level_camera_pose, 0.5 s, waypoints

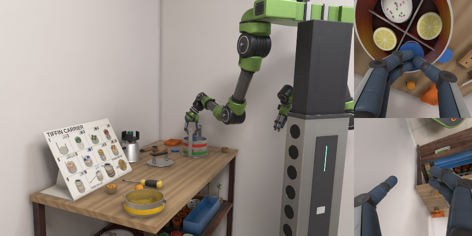R 626 331 1829, -15 97 21, -65 6 -76, 56, tips 0 -37 145, 12 36 146, -12 36 147. L 101 406 1918, 2 100 0, -100 2 -1, 0, tips 0 8 145, 12 -8 146, -12 -7 147. Base. Camera 1342, 0 15 99, 100 -2 0
R656583707485597521435506424056t500500500i500500500m500500500 L525602730502600500400502499000t500500500i500500500m500500500 B500500500

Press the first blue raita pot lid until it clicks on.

Ri500500501m500501500 L525604730t500472484i500522489m500523488
